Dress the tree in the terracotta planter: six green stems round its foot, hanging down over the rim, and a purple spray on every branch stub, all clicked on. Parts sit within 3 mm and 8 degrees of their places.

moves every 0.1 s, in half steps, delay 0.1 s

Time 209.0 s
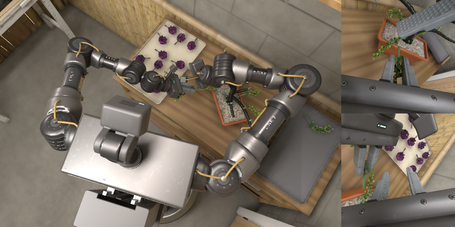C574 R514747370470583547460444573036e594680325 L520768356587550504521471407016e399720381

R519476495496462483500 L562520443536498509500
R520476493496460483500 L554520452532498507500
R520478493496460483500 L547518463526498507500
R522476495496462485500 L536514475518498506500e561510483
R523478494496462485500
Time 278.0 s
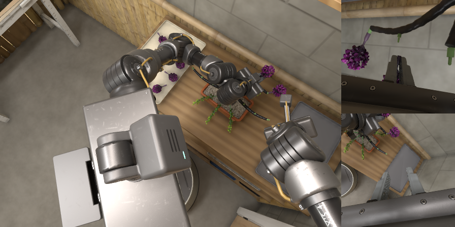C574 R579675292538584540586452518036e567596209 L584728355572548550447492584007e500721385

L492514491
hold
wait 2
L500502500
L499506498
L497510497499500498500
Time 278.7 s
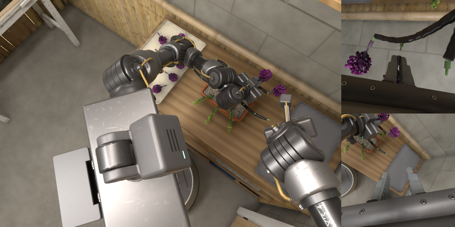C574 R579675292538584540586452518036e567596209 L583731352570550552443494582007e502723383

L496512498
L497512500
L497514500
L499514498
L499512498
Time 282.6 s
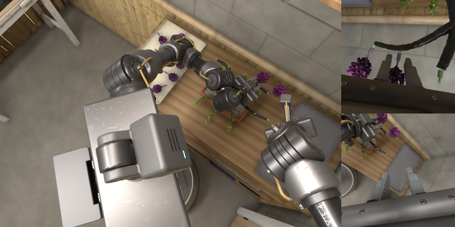C574 R579675292538584540586452518036e567596209 L579733349570550551444494582027e501722383

L450478555495510497500
L456492597493514498500
L462502613494514499500
L465508618494516499500e369408599
L467510611493516501500e386366601
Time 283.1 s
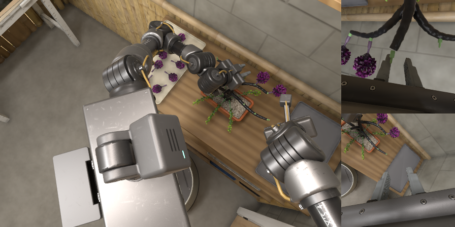C574 R579675292538584540586452518036e567596209 L569730363574551544450498587027e481717397

L467510601494514502500e406350587
L466510596493510504500e415366563
L462518597492510506500e416388539
L458524606491510508500
L453526609491510511500
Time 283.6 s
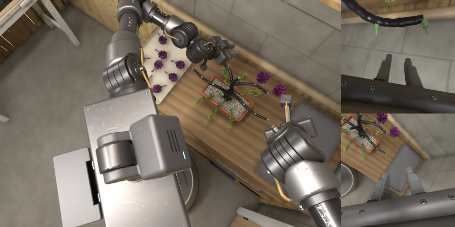C574 R579675292538584540586452518036e567596209 L560733390577555532460502592027e458688415

L448530606491510511500
L443532600490510513500
L439538595489508517500
L432544593487504522500
L427550587486502524500
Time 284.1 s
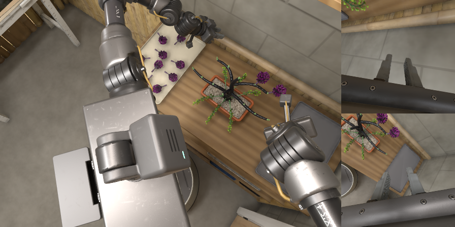C574 R579675292538584540586452518036e567596209 L547741415572566521467507594027e443665417

L418558576486498527500
L412562569484496531500
L407566554484492534500
L407570541484488537500
L412572526484484537500
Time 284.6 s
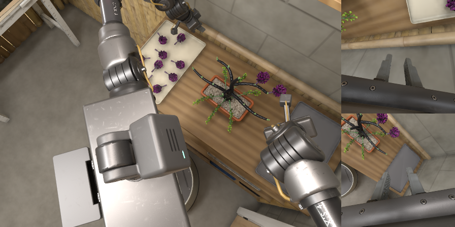C574 R578675292538584540586452518036e567596209 L527756432554583513462510592027e440658417

L416570518484482537500
L421568511484480537500
L424568506483478535500
L431568505482478531500
L437570509482476528500
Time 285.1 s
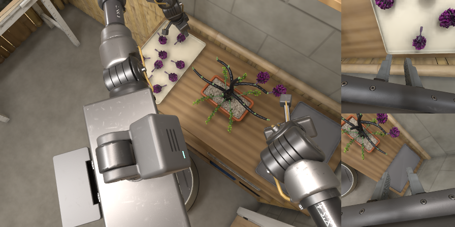C574 R579675292538584540586452518036e567596209 L507773436526596507445509583027e443665417

L444574518481474527500
L455574527481472521500
L470570530483476514500
L485564528488482507500
L495544519493490504500
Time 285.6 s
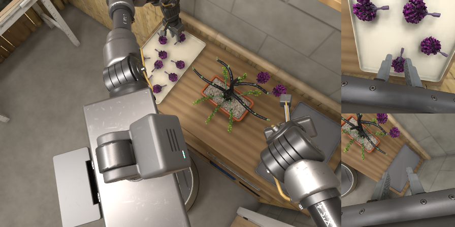C574 R579675292538584540586452518036e567596209 L496790441509599495428510569027e450681416

L499522511
hold
hold
hold
L501518502
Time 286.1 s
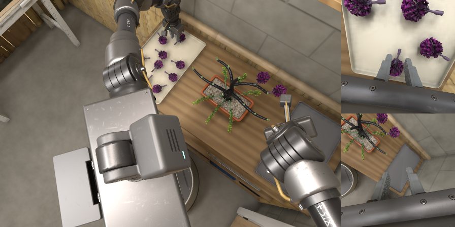C574 R579675292538584540586452518036e567596209 L496794443508599493426511566027e454688414

L501538502
L503546500
L503540500
L503530500502498499500
L502526499
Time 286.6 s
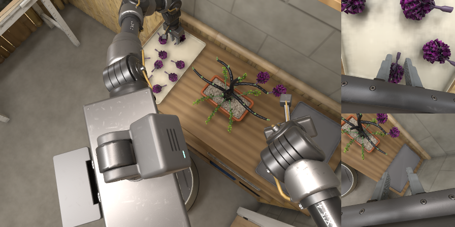C574 R579675292538584540586452518036e567596209 L497802443508599493426511566027e458694412

L502520499
L500518497
L502510499
hold
hold
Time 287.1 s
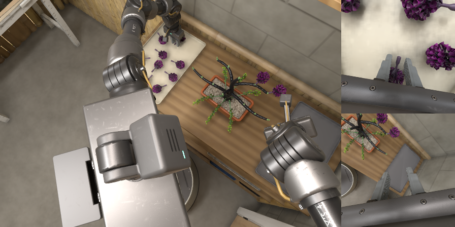C574 R579675292538584540586452518036e567596209 L497806443508599493425511566027e460698411

L500498500501500502473
hold
hold
hold
hold
hold
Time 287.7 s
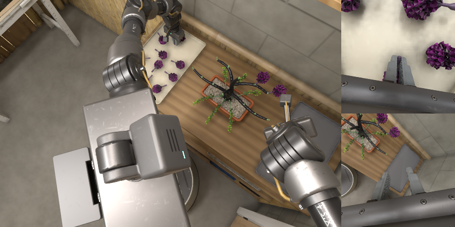C574 R579675292538584540586452518036e567596209 L497806443508599494425510566007e461698411

L499496498
L499476498
L500454497500502497500
L507442484508504491500
L516438466517506480500e424414522
L524438451525508474500
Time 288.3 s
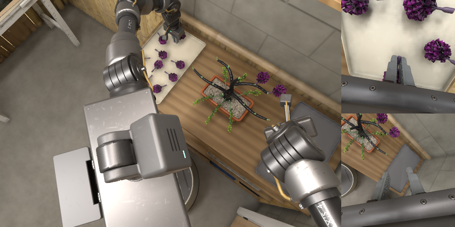C574 R579675292538584539586452518036e567596209 L498798442511599497427510567007e455692413

L529440444524510469500
L533442443524510469500
L538442445526510468500
L540440445526510468500
L540438445526510468500
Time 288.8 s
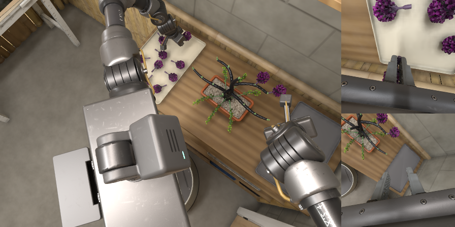C574 R578675292538584540586452518036e567596209 L504785430532594514434511574007e442672416

L543434446526510468500
L546432446526508468500
L552428446524508467500
L560424447524508467500
L564422446524508467500
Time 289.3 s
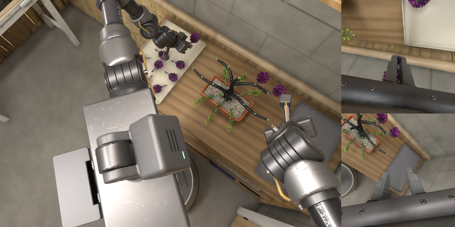C574 R578675292538584540586452518036e567596209 L516768416558576530444511582007e440665416

L570418447523508468500
L573416447521506466500
L579414447520506468500
L581418448517504467500
L583422446517504467500
